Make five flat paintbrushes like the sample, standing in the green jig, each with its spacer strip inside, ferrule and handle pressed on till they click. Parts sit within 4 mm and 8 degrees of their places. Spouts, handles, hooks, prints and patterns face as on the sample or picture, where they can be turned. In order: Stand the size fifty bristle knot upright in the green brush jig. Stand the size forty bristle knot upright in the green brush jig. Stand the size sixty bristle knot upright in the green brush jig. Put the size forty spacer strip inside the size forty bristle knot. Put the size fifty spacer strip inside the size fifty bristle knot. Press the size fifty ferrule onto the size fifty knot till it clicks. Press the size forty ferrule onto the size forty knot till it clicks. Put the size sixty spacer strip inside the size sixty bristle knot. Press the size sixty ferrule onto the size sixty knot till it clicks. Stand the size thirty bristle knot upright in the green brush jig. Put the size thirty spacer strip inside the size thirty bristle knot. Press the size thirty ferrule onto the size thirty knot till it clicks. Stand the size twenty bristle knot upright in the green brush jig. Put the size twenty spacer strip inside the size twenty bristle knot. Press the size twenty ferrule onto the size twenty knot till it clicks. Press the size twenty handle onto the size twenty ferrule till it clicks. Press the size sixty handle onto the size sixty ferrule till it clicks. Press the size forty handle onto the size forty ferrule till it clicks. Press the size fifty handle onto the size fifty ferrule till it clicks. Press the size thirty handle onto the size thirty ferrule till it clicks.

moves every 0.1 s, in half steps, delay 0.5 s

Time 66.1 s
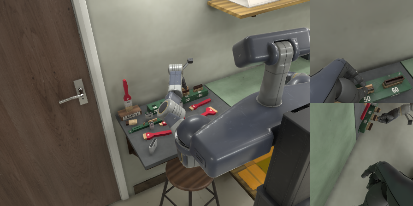C536 R653702570513535593401501514049t515503624i515590626m506544574r490541566l479539560e679690445 L526713573546588513549487414000t516462624i517448625m507456566r490458559l478459554e503672465

L498538496t504469484i506531481
hold
hold
L499528492
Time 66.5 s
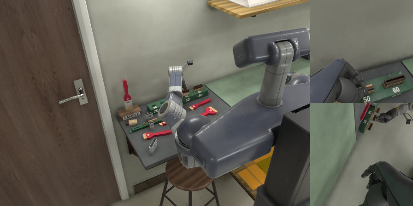C536 R653702570513535593401501514049t515503624i515590626m506544574r490541566l479539560e679690445 L526715573546587514549488413000t516461623i517449625m507455564r490458557l478459552e504672465

L499520492t502475489i504523488
L500512494t500491497i501509496
L500504494t500501500i500499500
L500504494t500502500i500498500
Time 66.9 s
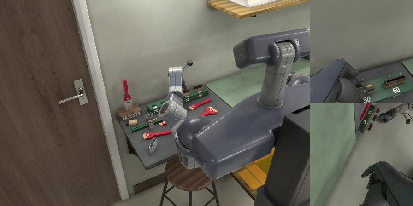C536 R653702570513535593401501514049t515503624i515590626m506544574r490541566l479539560e679690445 L526716574547587515549489413000t516462624i517450624m507455563r490457556l478458551e505672465

Lt500503500i500497500
Lt501503500i500496500
L500500494
Lt500501500i499496501
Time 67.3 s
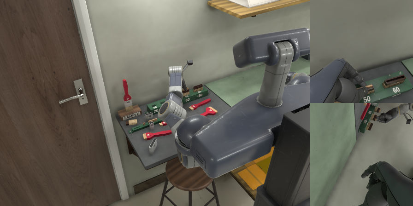C536 R653702571513535593401501514049t515503624i515590626m506544574r490541566l479539560e679690445 L526715573546588514549488414000t516463624i517449625m507455563r490457556l478458551e504672465

R497498497t500504500i500497500 Lt500502500i499492501m500500502r500501502l500501501
R483498496497498500500i500496500 L501490496t499502500i498491501m500502504l501502504
R466496494496496499500t500501500i500501500 L500478494m500501507r500502506l501502505e490488499
R440492490493494499500t500506500i500495500m500500499l500500499 L492460488502500501500i499498500m500500505r500501504l500500503
